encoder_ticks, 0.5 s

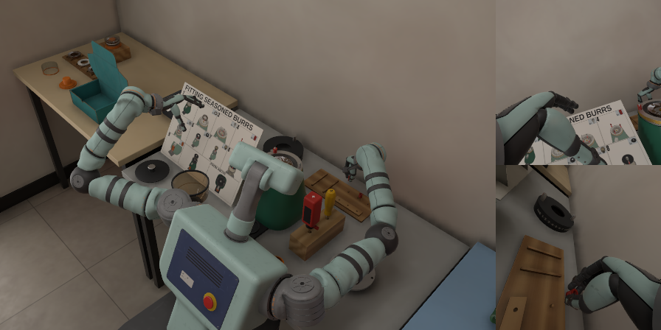R joints 111 33 -54 61 105 -82 19, 718 22 80, 1 0 -100, 60 80 0, 6, tips 13 28 105, 20 47 105, 5 48 106. L joints -48 67 126 120 151 -83 59, 332 398 331, 42 -45 -78, -91 -21 -37, 81, tips 13 10 103, 18 -89 104, 3 -89 105. Torso joints 49. Base. Camera -394 -603 1193, 53 54 -66, 72 -69 1
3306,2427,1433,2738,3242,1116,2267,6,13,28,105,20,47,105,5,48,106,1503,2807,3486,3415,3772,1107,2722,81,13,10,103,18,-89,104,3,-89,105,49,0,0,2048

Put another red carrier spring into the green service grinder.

3398,2408,1472,2758,3440,968,2193,0,12,33,103,19,45,104,5,46,105,1504,2807,3483,3418,3770,1109,2722,81,13,10,103,18,-89,104,3,-89,105,50,0,0,2048
